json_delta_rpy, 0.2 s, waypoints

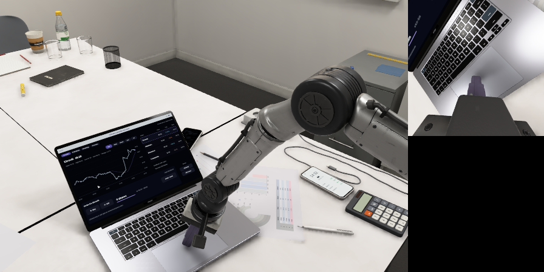R 403 -346 27, 29 -24 -93, -91 22 -34, 0. Camera 371 247 694, -1 -85 -53, -100 0 1

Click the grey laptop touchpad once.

{"arm": {"position": {"x": 0.0, "y": 0.2, "z": -2.4}, "rotation": {"roll": -0.4, "pitch": 0.0, "yaw": 0.1}}}
